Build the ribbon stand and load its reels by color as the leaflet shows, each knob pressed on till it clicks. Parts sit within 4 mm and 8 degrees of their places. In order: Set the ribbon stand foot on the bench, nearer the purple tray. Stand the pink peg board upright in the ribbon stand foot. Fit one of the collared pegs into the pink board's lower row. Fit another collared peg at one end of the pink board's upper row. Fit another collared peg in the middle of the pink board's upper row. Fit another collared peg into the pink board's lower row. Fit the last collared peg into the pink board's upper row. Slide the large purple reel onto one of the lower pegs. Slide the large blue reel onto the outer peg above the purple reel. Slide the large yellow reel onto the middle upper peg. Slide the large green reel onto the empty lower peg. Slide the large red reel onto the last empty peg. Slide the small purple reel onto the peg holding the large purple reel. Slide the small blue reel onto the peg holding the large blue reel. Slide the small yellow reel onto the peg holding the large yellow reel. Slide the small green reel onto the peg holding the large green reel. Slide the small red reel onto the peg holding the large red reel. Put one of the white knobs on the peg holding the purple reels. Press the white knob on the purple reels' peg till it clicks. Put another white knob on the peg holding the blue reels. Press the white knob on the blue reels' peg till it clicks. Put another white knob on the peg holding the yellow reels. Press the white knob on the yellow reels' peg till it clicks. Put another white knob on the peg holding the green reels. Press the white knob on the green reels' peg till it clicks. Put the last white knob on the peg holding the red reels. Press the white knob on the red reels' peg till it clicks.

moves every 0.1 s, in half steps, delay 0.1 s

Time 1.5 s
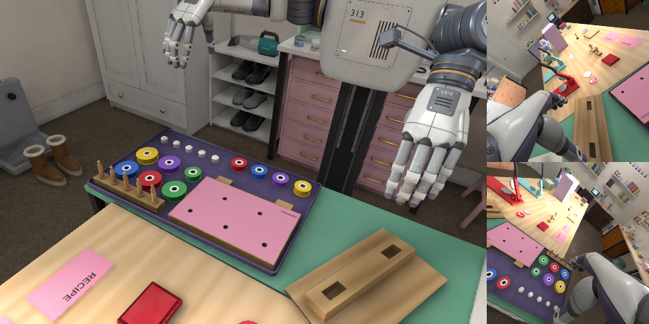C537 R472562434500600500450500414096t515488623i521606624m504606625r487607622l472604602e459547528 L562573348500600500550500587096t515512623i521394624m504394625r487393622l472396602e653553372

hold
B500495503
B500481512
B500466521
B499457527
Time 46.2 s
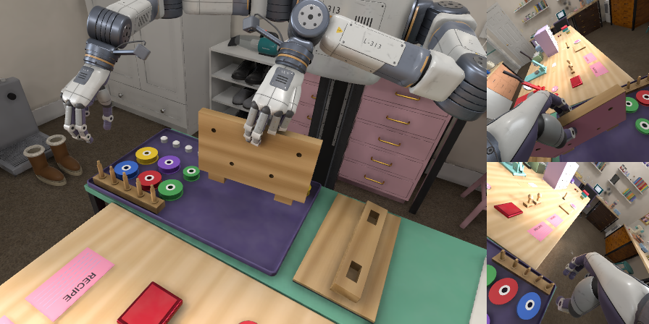C537 R419596402500600500453500412042t515518624i524575625m506575625r490540567l479539560e442546506 L508581383484599505532501595014t515467624i524438625m507438626r490459558l479460553e603553387

L551490474498464499500r499499498l500499499
L551494474498462499500
L551494474498462499500
L551494474498462499500r500498499l500499499e519490495
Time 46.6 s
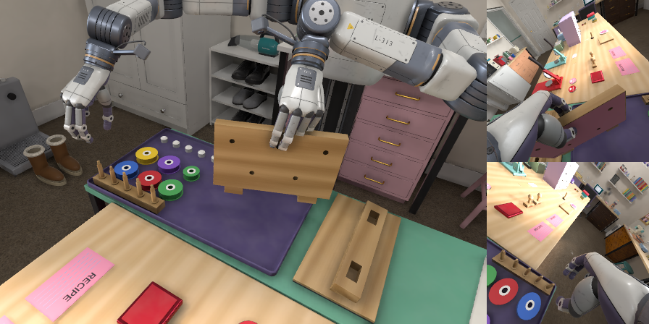C537 R419596402500600500453500412042t515518624i524575625m506575625r490540567l479539560e442547506 L519580377484599499506502600014t515468624i524438625m507438626r490458556l478459552e607553386

Re500502502 L551494474498464499500e521472493
L551494474498464499500e521462493
L553494473498462499500e521464493
Re498494500 L551490472498462499500e519464495
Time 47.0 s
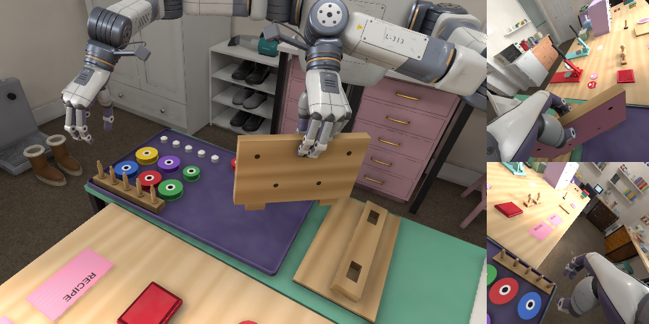C537 R419596402500600500453500412042t515518624i524575625m506575625r490540567l479539560e442547506 L529580371486599493480504598014t515468624i524438625m507438626r490457556l478458551e611549385

L551494474498462499500e522464497
L551494474498462499500e516468498
L551492474498462499500e520464499
L551492474498464499500e518466500
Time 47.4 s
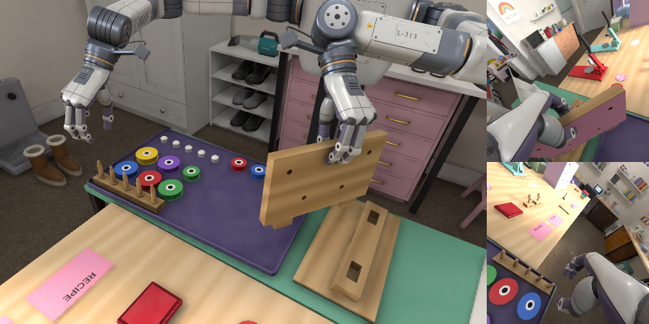C537 R419596402500600500453500412042t515518624i524575625m506575625r490540567l479539560e442546506 L540579365488599488454505589014t515468624i524438625m507438626r490457556l478458551e615542384

L551492474498464499500e516472500
L551492474498462499500e517466502
L549494474498464499500e513466503
L545492473498466499500e515462505
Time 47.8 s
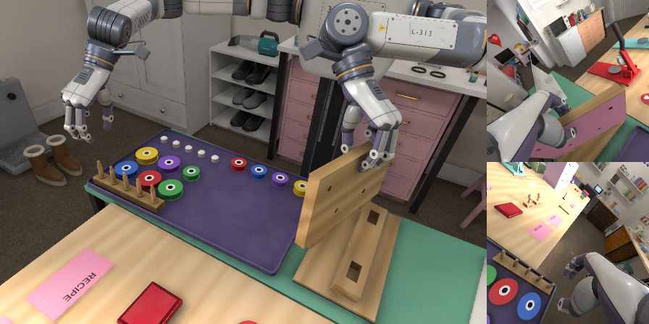C537 R419596402500600500453500412042t515518624i524575625m506575625r490540567l479539560e442546506 L551578360493598484433507573014t515468624i524438625m507438626r490457556l478458551e619535384

L542492478498468500500e509468504
L537494481498472500500e509474504
L529498485500478498500e503480503
L524504488500482498500e503484503
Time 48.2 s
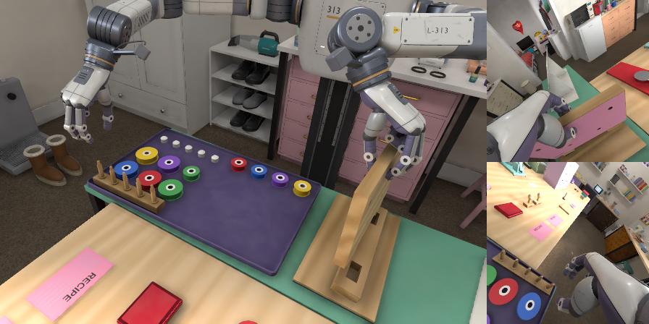C537 R419596402500600500453500412042t515518624i524575625m506575625r490540567l479539560e442546506 L559578355497598481418508557014t515468624i524438625m507438626r490457556l478458551e622529385

L517510492500488500500e502492501
L507512496e500492502
L502510500e500492502
hold
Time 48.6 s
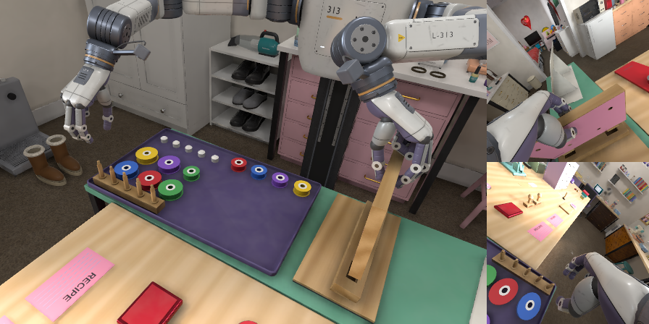C537 R419596402500600500453500412042t515518624i524575625m506575625r490540567l479539560e442546506 L562580353498598481414508551014t515468624i524438625m507438626r490457556l478458551e622527385

hold
L500496502
hold
hold
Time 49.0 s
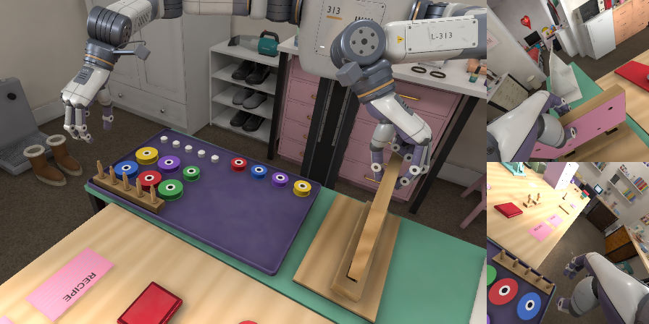C537 R419596402500600500453500412042t515518624i524575625m506575625r490540567l479539560e442546506 L562581353498598481415508551014t515468624i524438625m507438626r490457556l478458551e622527386

hold
hold
L500496502501498496500
L500496502500498492500e487484505
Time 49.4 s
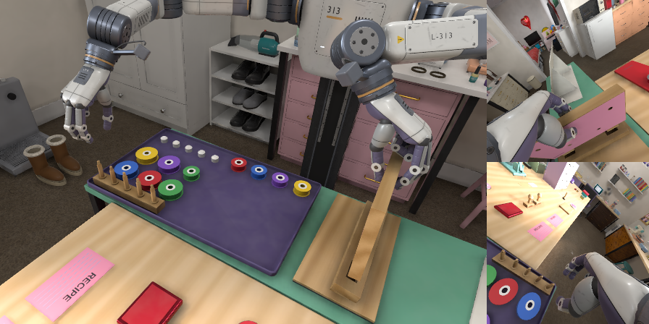C537 R419596402500600500453500412042t515518624i524575625m506575625r490540567l479539560e442546506 L562581353498598481415508551014t515468624i524438625m507438626r490457556l478458551e622527385

L500496502500498492500
L500494502501500494500e487482505
Lt504474490m499514493e493486504
L500496500
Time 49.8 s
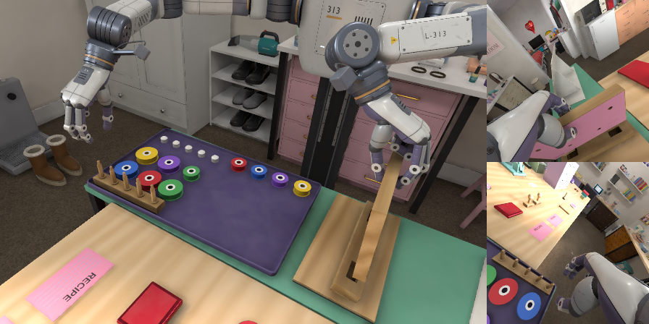C537 R419596402500600500453500412042t515518624i524575625m506575625r490540567l479539560e442546506 L563581353504598482415512551014t516468624i524438625m507438626r490457556l478458551e620524386

hold
hold
hold
hold
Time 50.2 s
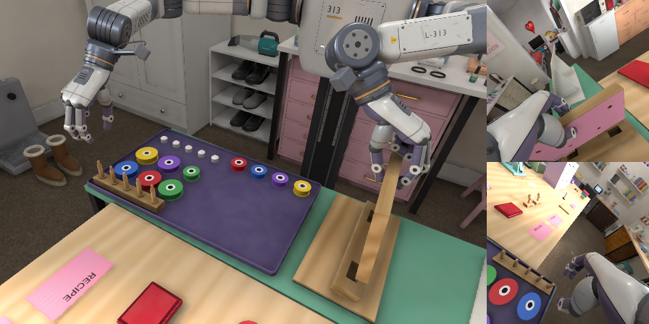C537 R419596402500600500453500412042t515518624i524575625m506575625r490540567l479539560e442546506 L563581353504598482415512551014t517468625i524438625m507439625r490457556l478458551e619523387

hold
hold
L501504504502500501500e502496501
L501512506503502503500e504496501
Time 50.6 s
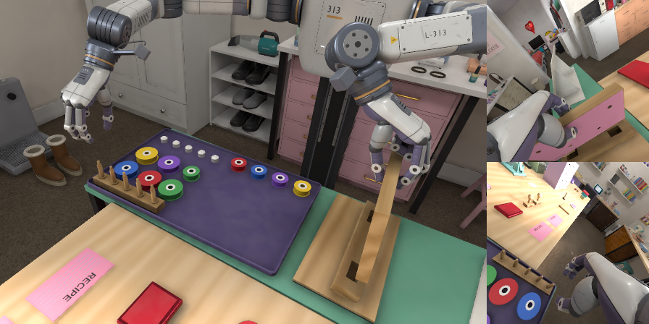C537 R419596402500600500453500412042t515518624i524575625m506575625r490540567l479539560e442546506 L563581353503598482415512551014t517468625i524438625m507439625r490457556l478458551e619523387

L501514506e502494501
L499510504500502502500e499490502
L499508502e495488503
L499504502e493484506
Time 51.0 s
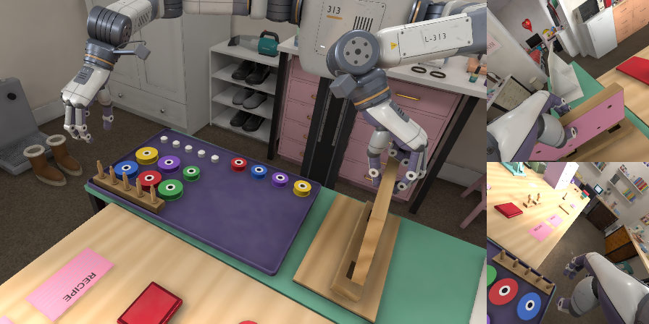C537 R419596402500600500453500412042t515518624i524575625m506575625r490540567l479539560e442546506 L563585354501599484415510552014t517468625i524438625m507439625r490457556l478458551e620522387

L499502502e493486506
L498500500e493486506
hold
L498500499
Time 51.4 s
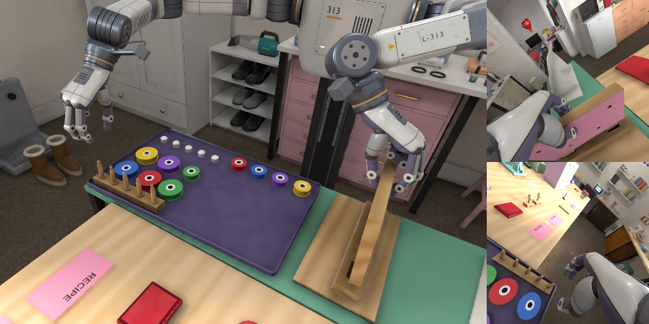C537 R419596402500600500453500412042t515518624i524575625m506575625r490540567l479539560e442546506 L562586354501599483415510552014t517468625i524438625m507439625r490457556l478458551e618520388

L498500499t501474490
L496498499502500500500
L496496501503500503500
L497496503503500505500
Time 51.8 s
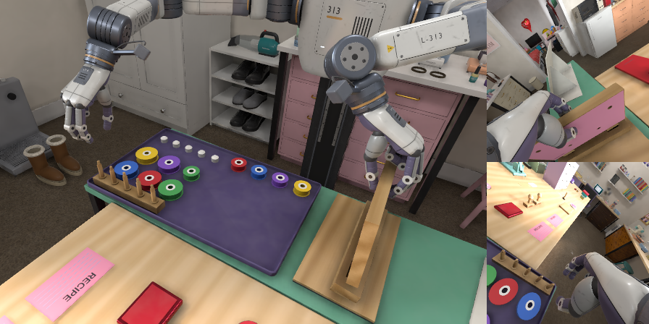C537 R419596402500600500453500412042t515518624i524575625m506575625r490540567l479539560e442546506 L561586353501599484415509552014t516468625i524438625m507439625r490457556l478458551e617520388

L501498504504500507500
L503498503504500507500
L504498501504500507500
L504498499504500507500
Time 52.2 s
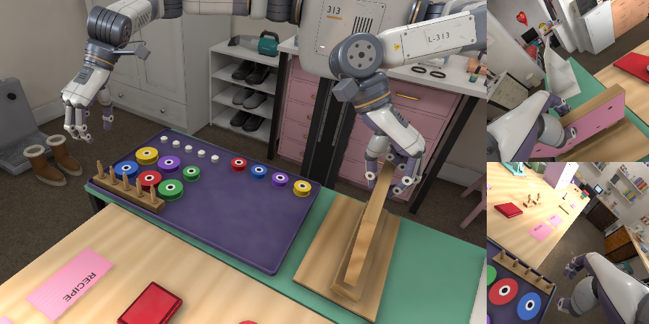C537 R419596402500600500453500412042t515518624i524575625m506575625r490540567l479539560e442546506 L561586354496599487415504552014t516468625i524439625m507439625r490457556l478458551e620520387

L509498496506500509500
L515498492507500511500
L518498490507500513500
L520498489508500515500
